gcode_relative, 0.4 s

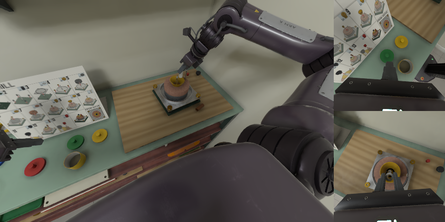R 534 -334 1092, 45 20 -87, 40 -92 0, 21. L 482 341 1017, 25 -43 -87, -87 -50 0, 0. Base. Head -27 54. Camera 119 -33 1437, 51 -27 -82, -46 -89 0

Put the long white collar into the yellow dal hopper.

T1 G91 G1 X16.7 Y7.4 Z-1.6 A0.0 B0.0 C-0.6 S0.0
